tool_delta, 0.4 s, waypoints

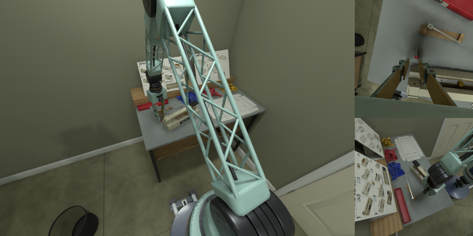R -134 717 731, 5 100 -7, 80 0 60, 34. Camera 792, 0 71 70, 100 0 0

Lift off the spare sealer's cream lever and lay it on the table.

R481528439503500529519
